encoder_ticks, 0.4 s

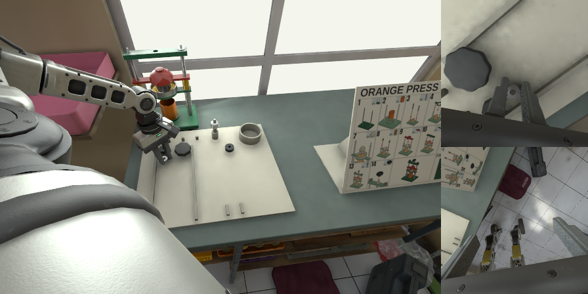R joints 124 33 -109 73 -63 98 -143, 505 -211 406, 0 0 -100, 0 -100 0, 110. L joints 57 90 -95 99 94 -51 94, 293 460 28, 0 -16 -99, -100 3 0, 19. Torso joints 469. Base. Head 41 48. Camera 99 52 541, 50 44 -74, 66 -75 0
3459,2426,806,2883,1328,3169,426,110,2698,3070,967,3178,3117,1463,3113,19,469,0,0,2048,2519,2594

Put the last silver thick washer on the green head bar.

3459,2426,806,2883,1328,3169,426,110,2757,3125,1058,3184,3156,1331,3203,0,470,0,0,2048,2518,2594
